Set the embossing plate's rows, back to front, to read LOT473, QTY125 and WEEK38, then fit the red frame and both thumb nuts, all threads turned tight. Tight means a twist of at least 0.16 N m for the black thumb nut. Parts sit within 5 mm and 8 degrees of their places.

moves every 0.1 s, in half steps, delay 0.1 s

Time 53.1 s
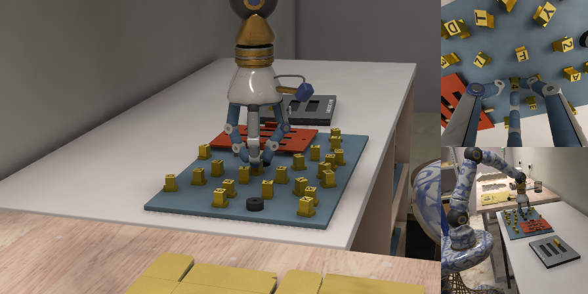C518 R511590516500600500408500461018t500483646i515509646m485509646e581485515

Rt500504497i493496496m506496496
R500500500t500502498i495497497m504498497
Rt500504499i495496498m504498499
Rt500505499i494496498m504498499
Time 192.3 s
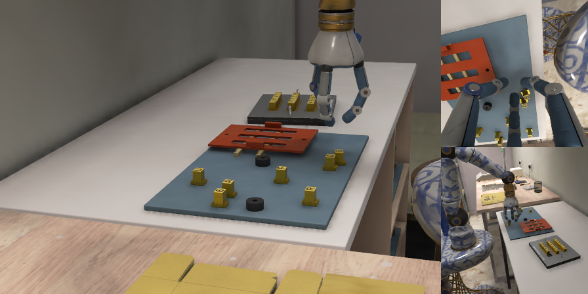C518 R547580538500600501555501417025t500479646i518510646m482510646e615475524

R499508438498436499500
R498516455499454502500
R499522473499474502500
R500520487497488500500
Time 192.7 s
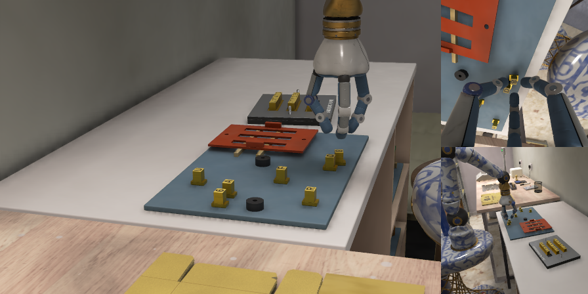C518 R546582525500600501586501449025t500479646i518510646m482510646e615475522

R501514496
R500506500500500500500
hold
hold
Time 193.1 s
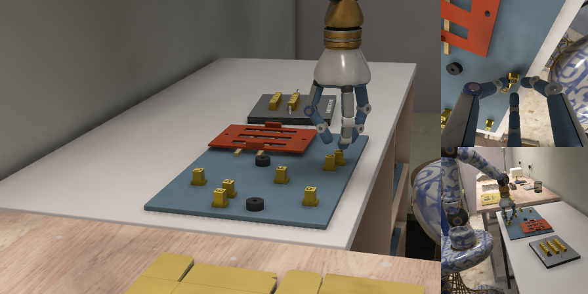C518 R546585523500600500589500454025t500479646i518510646m482510646e613475522

hold
hold
R500516503500504500500t500503500i497499500m502499500
R499532504500506500500t500504500i496498500m503498500
R497532503500506500500t500504500
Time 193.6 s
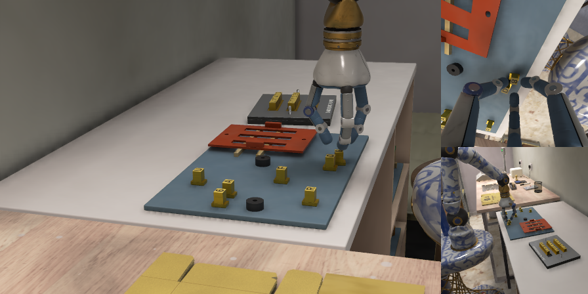C518 R546586523500600500588500453025t500480646i518510646m482510646e612475523

R499522502t500504500i496498500m504498500
R502510501t500499500i500499500m501500500
R500504500t500502499i496497498m504498498
Rt500504498i494496497m506497497
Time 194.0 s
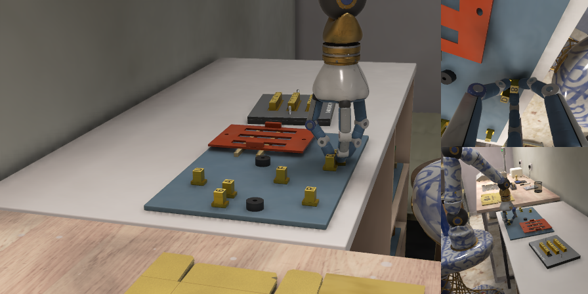C518 R546591524500600500587500451016t500484646i514509646m486508646e608476524

R500500500t500503499i497498498m503499498
Rt500503499i496498498m503499499
Rt500503498i495497497m503498498
Rt500504498m504497498
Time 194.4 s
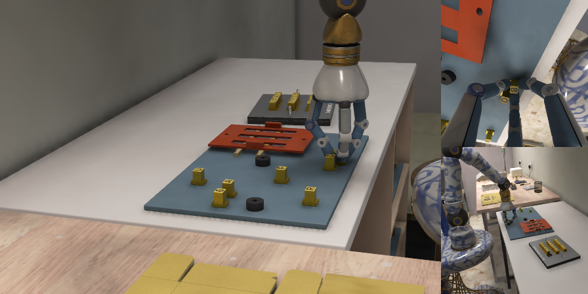C518 R546591524500600500587500451014t500484646i513508646m487507645e608476524

hold
R500498500m504498498
R500490500
R500478500
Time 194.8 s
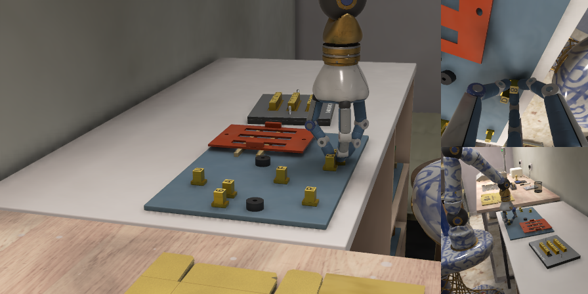C518 R546591524500600500587500451014t500485645i513508645m487507645e608476524

R500458503500502500500
R500442510498508499500
R500448526500524500500t500504498i494496497m505497497
R500466541500540500500t500505498m506497497
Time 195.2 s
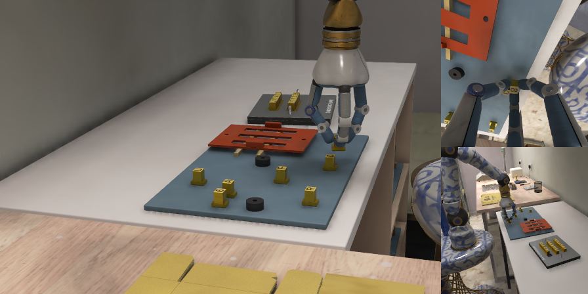C518 R546583524500600500586500449014t500485645i513508645m488507645e613475522

R500484560500558500500t500506497i492495496m507496496
R502494574498570499500
R503500582500578500500
R503500585501580498500m506497497
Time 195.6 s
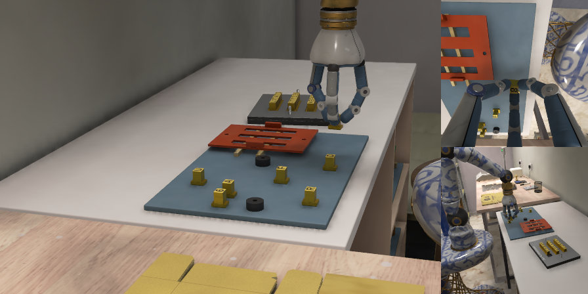C518 R546579536500600499561500420013t500485645i513507645m488507644e615475523

R503500585501580498500
R501500584500580500500
R502500587502582501500
R503500585503582500500
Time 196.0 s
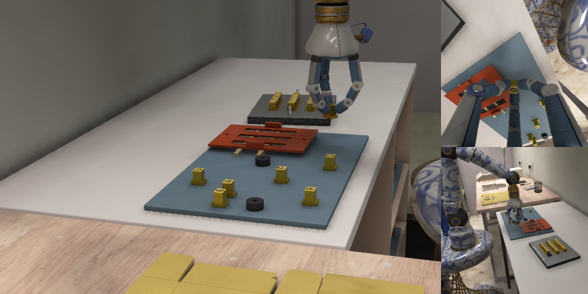C518 R547579553500600499507499400013t500485645i512508645m488507644e612475527

R501500584501580498500
R501500584500582500500
R503500585500582500500
R503498585503582500500
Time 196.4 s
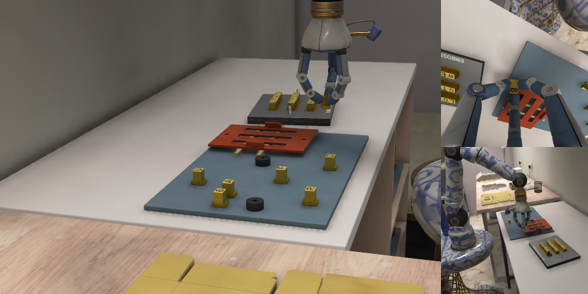C518 R547579571500600499450499413013t500485645i512508645m488507644e606477532

R502498587503582500500
R501500584500582500500
R501500584500580500500
R503500585502582501500
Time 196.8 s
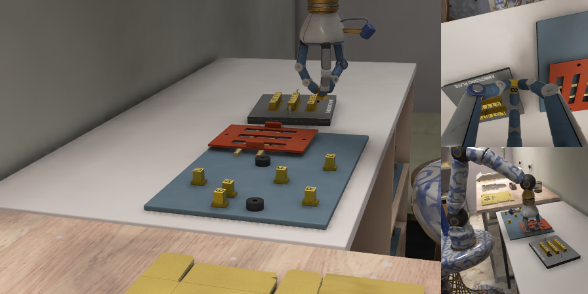C518 R548579588500600499410500456013t500485645i512508645m488507644e600479539

R501500584502580501500
R503500585500582500500
R501500584501580498500
R503500582503578500500
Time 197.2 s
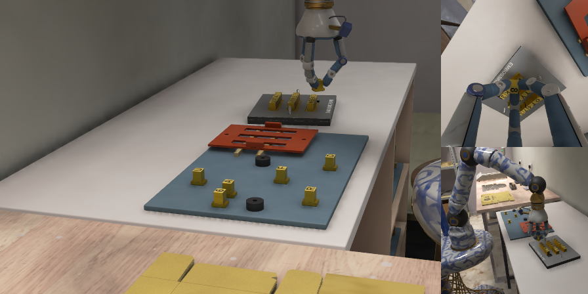C518 R549579606500600499401500513013t500485645i512508645m488507644e592484547

R503504572502570501500
R502508561502560501500
R501516540500540500500i493494496
R501520524500522500500
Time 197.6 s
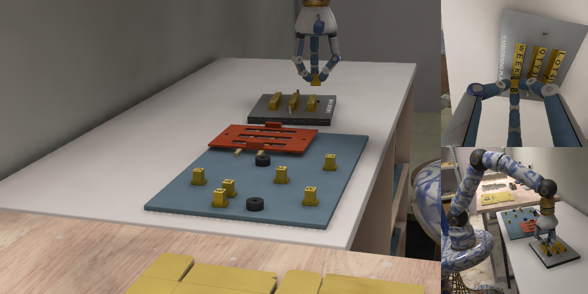C518 R549580622500600499420500560013t500485645i512508645m488507644e586490555

R501518511502510501500t500505498i494495497m504497498
R500510503t500503499i496496498m502498499
hold
hold
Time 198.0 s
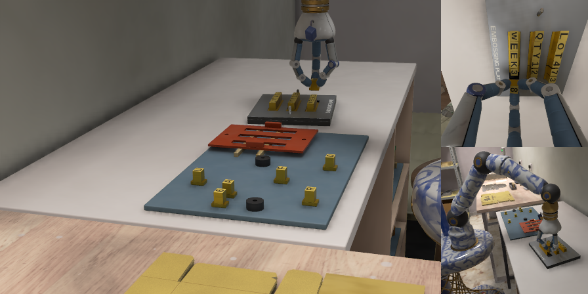C518 R549583625500600500427500568013t500485645i513507645m488507645e584492557

Rt500504498
hold
R500500500
hold
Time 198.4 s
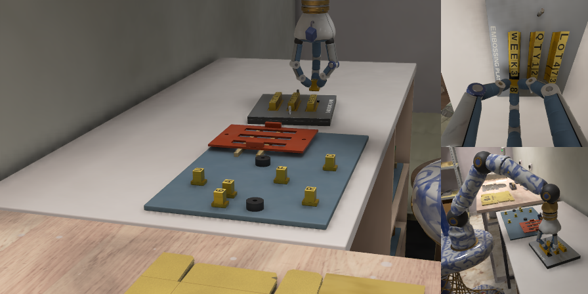C518 R549583625500600500427500568014t500484645i513507645m488507645e584492557

hold
Rt500505498i495496497m503498499
R500502500498498499500i494496497
R500510500496490499500m504498499
R500518503493484499500m504498498
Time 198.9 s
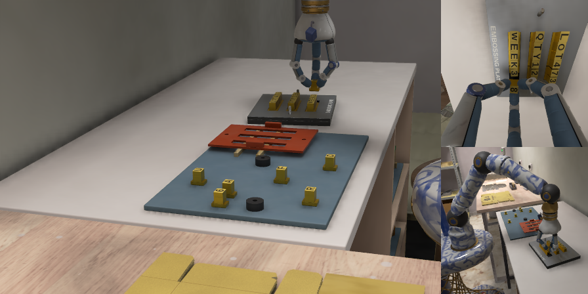C518 R549584625500600500426500567014t500485645i513507645m488507645e584492557

R500522503494488501500i494495496m505497497
R500522500
R500520497500498500500t500506497
R500516497t500504498i496496498m502499499e490506497
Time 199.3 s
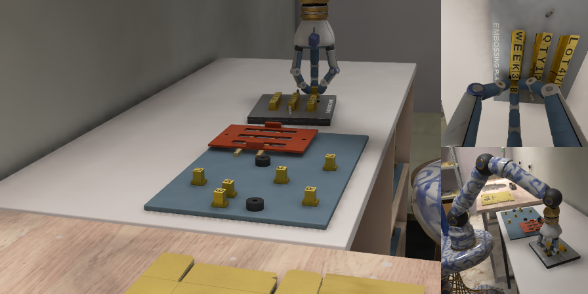C518 R549588625500600496421503562013t500485646i513507645m488507645e583494560

R498514499
R498512499
R500508500
hold
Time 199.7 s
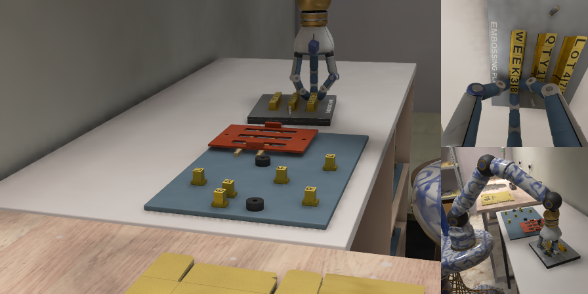C518 R549591625500600496421503561014t500485645i513507645m488507645e581495560

hold
Ri496497498
Rt500501500i499499500m501499500
Rt500499500i501500500m499500500
Rt500498500i501501500m499501500
Rt500498500i502501500m498501500
Rm498501500
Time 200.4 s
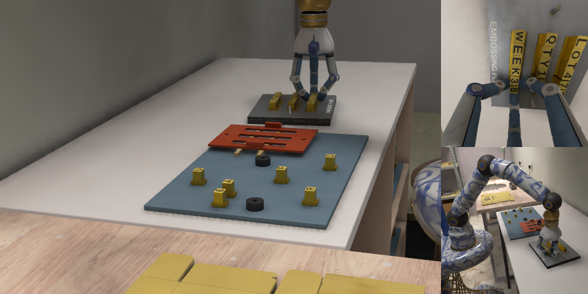C518 R549591625500600496421502561016t500483645i514508646m487507645e581495560

Rt500499500
R500496500
R500490500i502501500
R500482500m499501500
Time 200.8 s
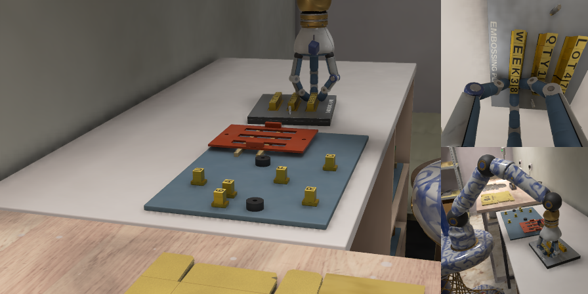C518 R549591625500600496421502561019t500482645i515508645m486508645e581495560

R500472500t500498501i502501501m498501501
R500454500i502501501m497502501
R500442500t500498501
R500458500m498501501
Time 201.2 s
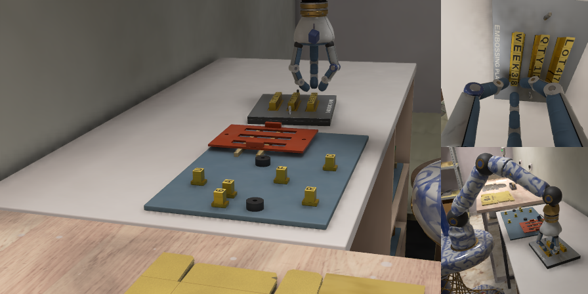C518 R549584625500600497421502561023t500480646i517510646m484509646e583494559

R500484500t500499500i501501500
hold
hold
Rt500495502i504503502m496503502
Rt500473505i524514505m476514505
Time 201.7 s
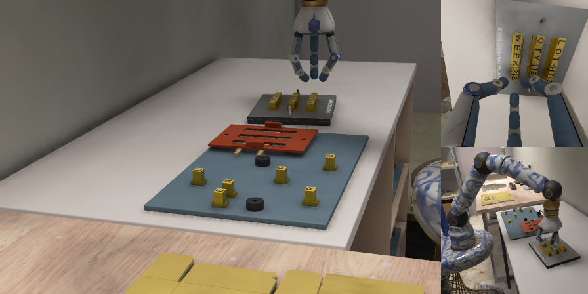C518 R549580625500600496421502561026t500479646i518511646m482510646e584492558

Rt500441499i552530499m448530499
Rt500427485i567538484m435538485
Rt500440477i556532477m443533477
Rt500465480
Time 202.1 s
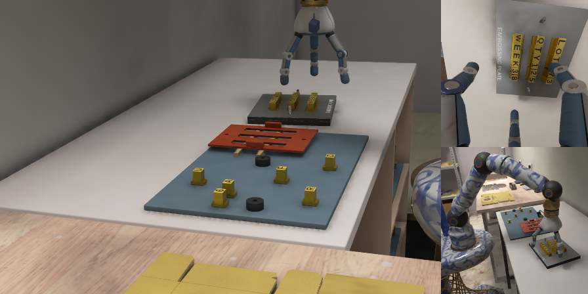C518 R549580625500600496421503561142t500414643i573542645m428542645e584493558

Rm485508488
hold
Rt500496495
Rt500513509i489493508m512493508
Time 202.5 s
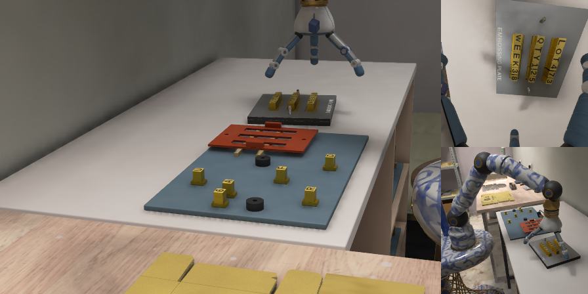C518 R549580625500600496421503561142t500391628i594554630m405555629e584493558

R498496496m513493509
R494490485500498500500
R488488461500494500500i496498503
R482488436502492501500
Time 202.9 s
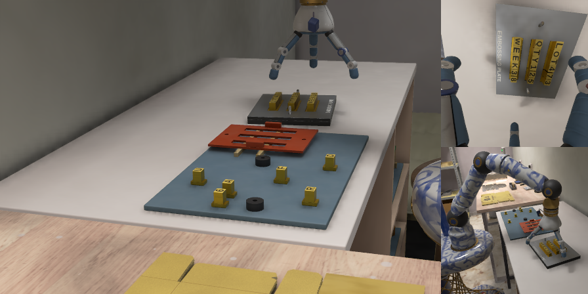C518 R548579622500600496420502560142t500404638i584548637m417548637e584492557

R472492408502488501500
R466496387501486498500
R462498376501484498500
R460498372500484500500
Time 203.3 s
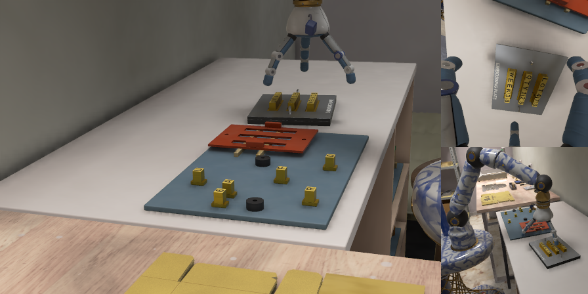C518 R542578603500600498415501553142t500404638i583548638m417548638e588486546

R460498369500482500500
R461500373500482500500
R460500372500484500500
R462500376500484500500
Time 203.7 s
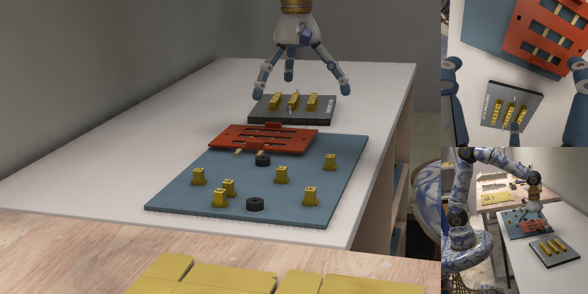C518 R534578576500600499409501542142t500404638i583548638m418548638e593481535

R466504393500486500500
R473510416499488502500
R483518445499492502500
R491524470
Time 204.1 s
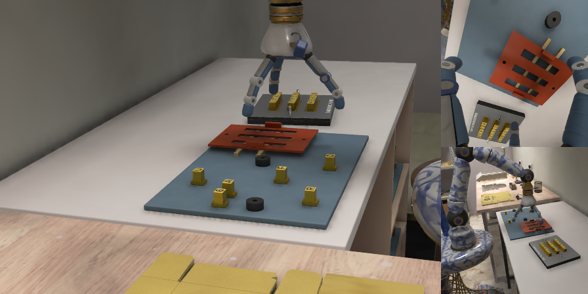C518 R527579556500600500406500534142t500404638i583548638m418548638e594480529

R496518486
R498510496
hold
R500502503
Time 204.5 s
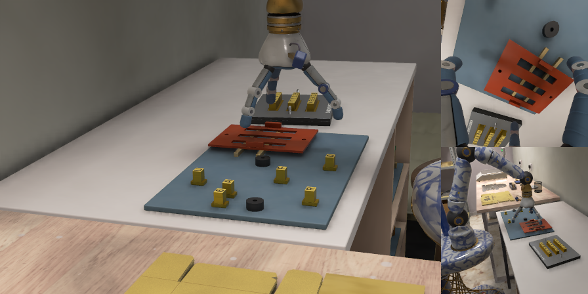C518 R526583553500600500406500533142t500404638i583548638m418548638e593480528

hold
hold
hold
R503510503
R506522502
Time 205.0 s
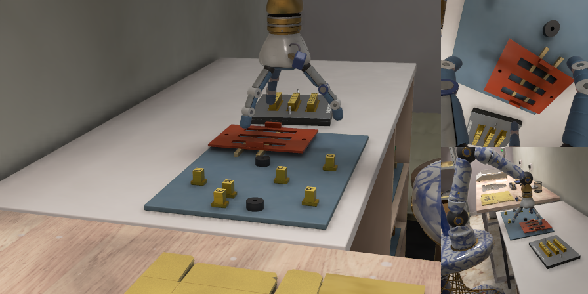C518 R526583553500600500406500533142t500404638i583548638m418548638e593480528

R505532504
R502536501
R500534500
R500524500
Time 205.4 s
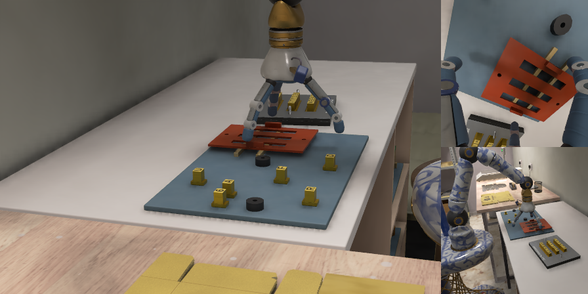C518 R527590554500600500406500533142t500404638i583548638m418548638e590481529

R500512500
R500504500
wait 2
Ri493496505m505497505
Ri486492507m514492507
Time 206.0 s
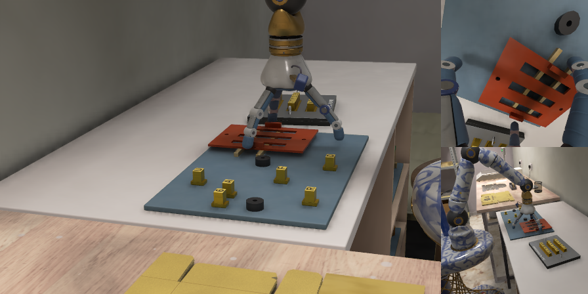C518 R527592554500600500406500533142t500404638i583548638m418548638e588482529

Ri486492507m514492507
Ri487493506m513492506
Ri485492505m514492505
Ri484493505m516493505
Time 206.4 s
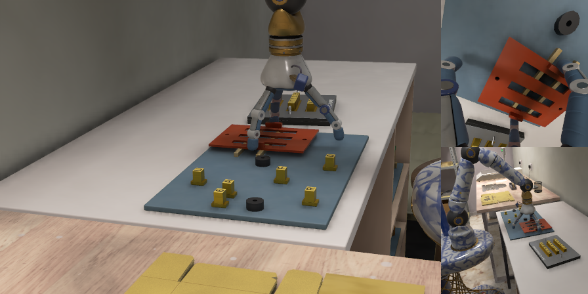C518 R527592554500600500406500533142t500404638i573541644m427541644e588482529

Ri485495504m515495504
Ri486497504m515497504
Ri486498504
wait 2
R500492500
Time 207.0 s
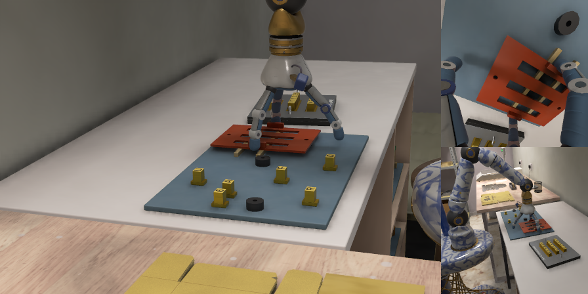C518 R527592554500600500406500533142t500404638i572538645m428538645e588482529

R502478501
R500456503
R502442507500496500500
R504448521500486500500
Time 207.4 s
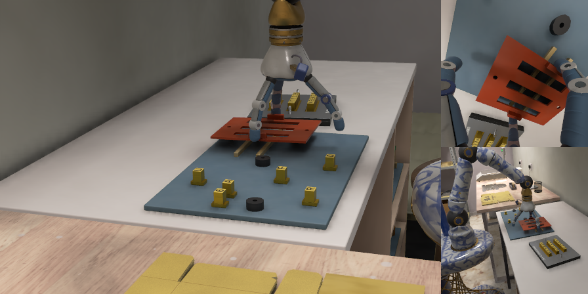C518 R527586554500600500406500533142t500404638i572538645m428538645e591481529

R506468541500474500500
R509486564500458500500
R512496580500446500500
R515500589500440500500
